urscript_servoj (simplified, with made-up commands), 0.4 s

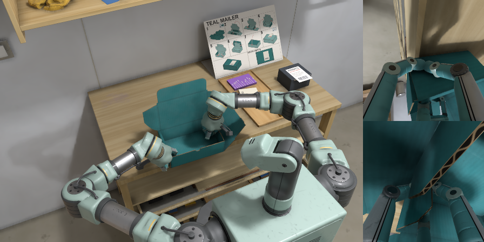R joints 87 26 -89 88 -135 97 133, 600 -109 18, 26 3 -96, 15 99 7, 0, tips 0 -7 144, 4 8 145, -6 5 145. L joints 86 43 -92 114 -128 71 88, 532 111 29, 35 -35 -87, 82 57 10, 5, tips 0 8 142, 8 1 142, -13 -8 146. Torso joints 307. Base. Camera -318 356 1061, 69 -26 -68, -39 -92 -5
right: servoj([1.5146, 0.4512, -1.5603, 1.5439, -2.3597, 1.6892, 2.3275])
right: rq_move(255)
right: set_thumb([0.000, -0.007, 0.144])
right: set_index([0.004, 0.008, 0.145])
right: set_middle([-0.006, 0.005, 0.145])
left: servoj([1.5071, 0.7557, -1.6057, 1.9826, -2.2384, 1.2378, 1.5437])
left: rq_move(246)
left: set_thumb([0.000, 0.008, 0.142])
left: set_index([0.008, 0.001, 0.142])
left: set_middle([-0.013, -0.008, 0.146])
set_torso([0.307])
set_base([0.000, 0.000, 0.0000])

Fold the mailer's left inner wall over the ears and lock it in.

right: servoj([1.5140, 0.4453, -1.5632, 1.5245, -2.3444, 1.6932, 2.3078])
right: rq_move(220)
right: set_thumb([0.000, 0.011, 0.134])
right: set_index([-0.017, -0.010, 0.126])
right: set_middle([0.019, -0.012, 0.126])
left: servoj([1.6042, 0.6639, -1.6999, 1.9499, -2.2953, 1.3840, 1.4890])
left: rq_move(235)
left: set_thumb([0.000, -0.005, 0.133])
left: set_index([-0.016, 0.008, 0.125])
left: set_middle([0.016, 0.011, 0.122])
set_base([0.000, 0.000, 0.0002])
